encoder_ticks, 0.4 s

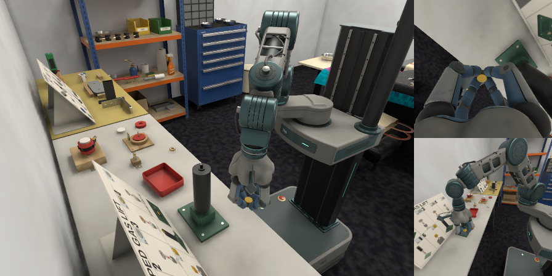R joints 25 -68 35 87 0 59 126, 534 227 906, 0 -1 -100, 11 -99 1, 15, tips 0 -18 156, 16 0 156, 0 16 156, -18 0 157. Torso joints 582. Base. Camera 851 593 1403, -40 -75 -54, -88 47 0
2337,1271,2446,3036,2053,2714,3485,15,0,-18,156,16,0,156,0,16,156,-18,0,157,582,0,0,2048

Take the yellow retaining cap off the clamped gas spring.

2363,1244,2573,3044,2049,2575,3489,0,0,9,140,-21,-1,128,-2,-21,128,23,-1,125,583,0,0,2048
